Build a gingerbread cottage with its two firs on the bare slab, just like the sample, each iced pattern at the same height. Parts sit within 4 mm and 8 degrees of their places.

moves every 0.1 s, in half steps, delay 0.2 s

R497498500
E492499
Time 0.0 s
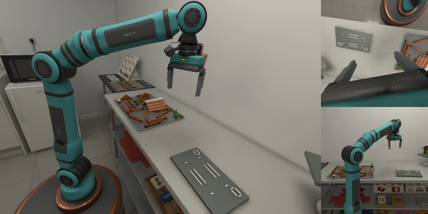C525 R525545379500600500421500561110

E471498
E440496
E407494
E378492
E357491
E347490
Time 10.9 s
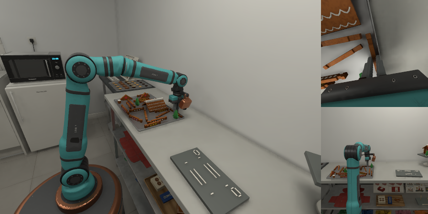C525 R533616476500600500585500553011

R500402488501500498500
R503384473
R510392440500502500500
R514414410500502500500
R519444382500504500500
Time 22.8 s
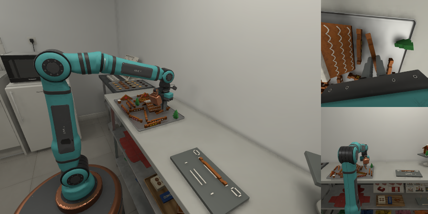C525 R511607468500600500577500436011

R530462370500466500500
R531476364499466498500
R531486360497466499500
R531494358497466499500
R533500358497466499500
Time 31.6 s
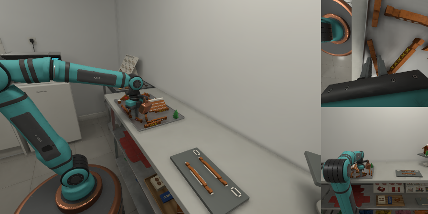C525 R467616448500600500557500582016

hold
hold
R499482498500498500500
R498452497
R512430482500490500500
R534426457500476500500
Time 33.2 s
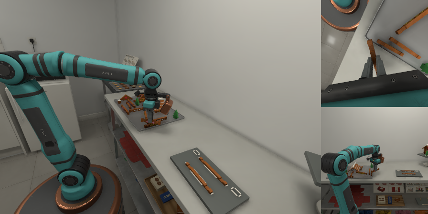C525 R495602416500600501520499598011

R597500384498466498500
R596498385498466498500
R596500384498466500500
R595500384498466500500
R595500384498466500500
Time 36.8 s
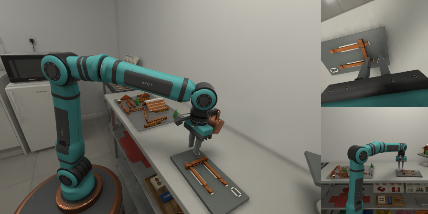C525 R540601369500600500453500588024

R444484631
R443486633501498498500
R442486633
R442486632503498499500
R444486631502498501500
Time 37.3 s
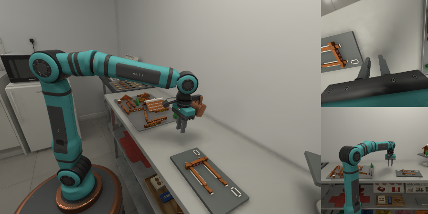C525 R529598396500600499452501588024

R444488631
R443486633502498501500
R442488633
R442486633502498501500
R443488633
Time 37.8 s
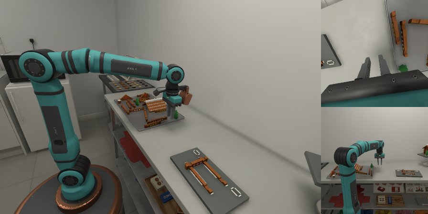C525 R518596423500600499451501587024

R443488633503498499500
R443488633503498499500
R442486633
R444486634502498501500
R443488634502498501500
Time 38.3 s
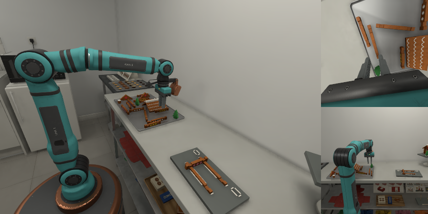C525 R507593450501600499450501587024

R443490633
R442492633502498501500
R444492634
R444494634502498501500
R443496634
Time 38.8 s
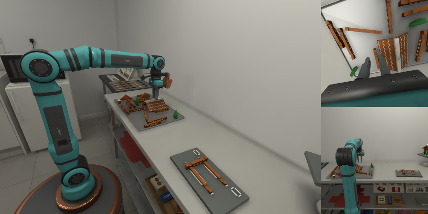C525 R495591478500600499449501586024

R446498633502498501500
R445500633
R445502633502498501500
R444504634
R443506634503498499500
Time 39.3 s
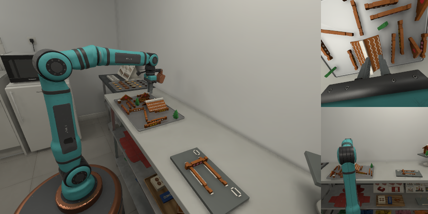C525 R484591505500600499448501585024

R445508635
R445510633502498501500
R445514633
R449524626502498501500
R452538614
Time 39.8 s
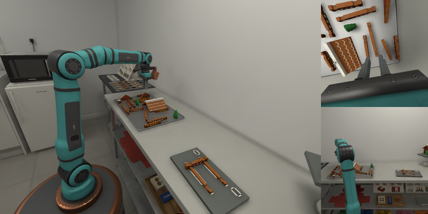C525 R473593532501600500447501585024

R464548586500498500500
R478552553
R489542524
hold
hold
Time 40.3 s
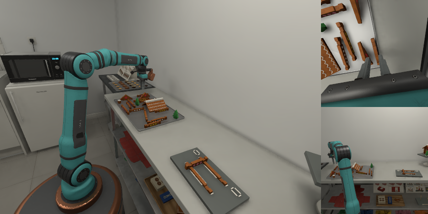C525 R465601552501600499446501584024

R500500500
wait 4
R501496496
hold
hold
hold
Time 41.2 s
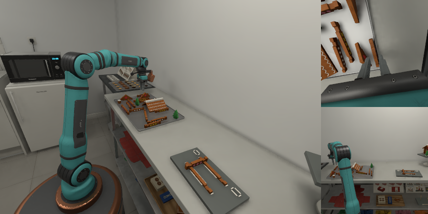C525 R465604552500600499446501584024

hold
R501524498502498501500
R499548497
R499562497
R499558497
R499542497
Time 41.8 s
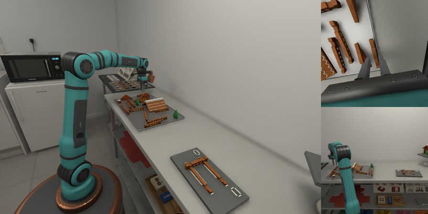C525 R465607552500600500445500584024

R501526498
hold
hold
hold
R498498499500500500492
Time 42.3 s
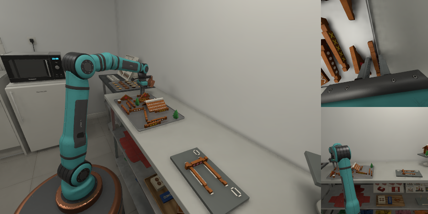C525 R465616552500600500445500583024

hold
hold
hold
R499498497501500498484
hold
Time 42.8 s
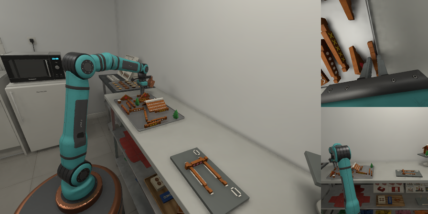C525 R465616552500600500445500583016

hold
R499498497500500500500
R501492498
R501466498
R501434496
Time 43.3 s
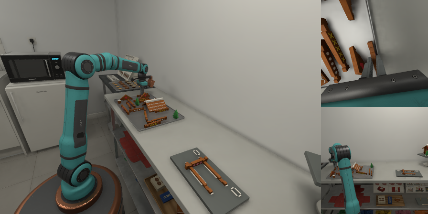C525 R465616552500600500445500583011

R506402480
R516388458
R529400423500502500500
R542424396
R548450376
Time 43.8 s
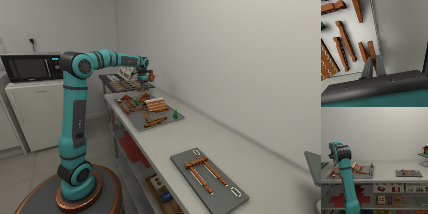C525 R467601548500600500445500583011

R553466367498502499500
R555476364498502499500
R556480362
R556482360
R556484360498502499500
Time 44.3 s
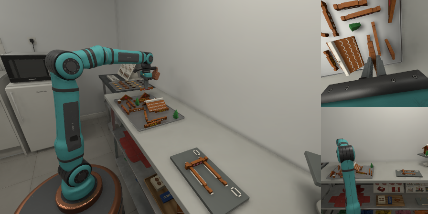C525 R477591523500600500446500584011

R556486360
R554492362498502499500
R556494362
R556498361498502499500
R556500361
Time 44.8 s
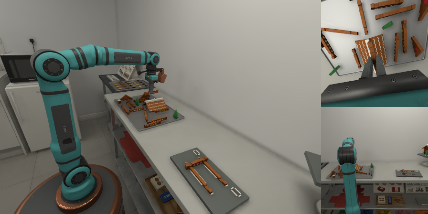C525 R489589495500600500447500585011

R556502360498502499500
R557504361498502499500
R557506361
R556508361498502499500
R556508361
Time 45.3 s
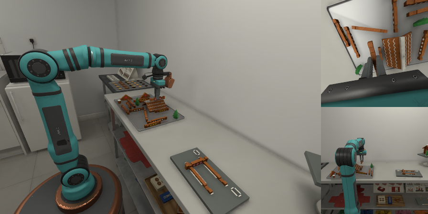C525 R500589467500600501448500586011

R556508361498502499500
R555508361498502499500
R557508361
R556508361498502499500
R556510361
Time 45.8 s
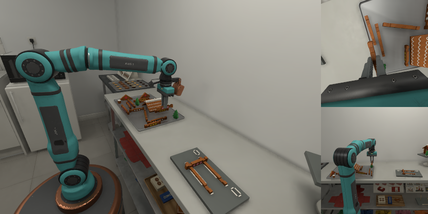C525 R512591439500600501449499586011

R555510361498502499500
R555510361498502499500
R556508362
R556510362498502499500
R556510360
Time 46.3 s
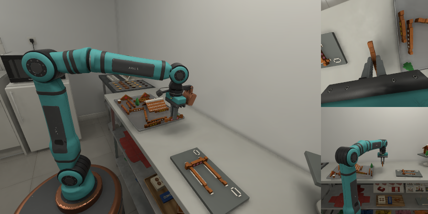C525 R524593411500600501451499587011

R556510359498502499500
R556510359
R556508362
R556510362497502501500
R556510362
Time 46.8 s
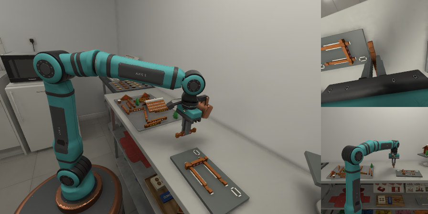C525 R536596382500600501452499588011

R556510360498502499500
R555512361498502499500
R555516364
R552530374498502499500
R546544388498502499500
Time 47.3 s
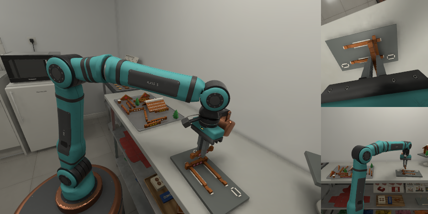C525 R547598354500600501453499588011

R530552421
R518550453
R507534481
hold
hold
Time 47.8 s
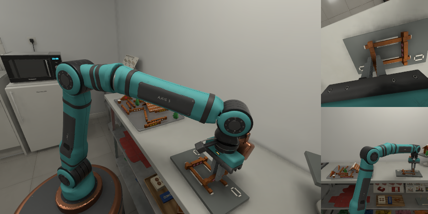C525 R555607336500600500454500589011

hold
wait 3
R495496502
hold
hold
hold
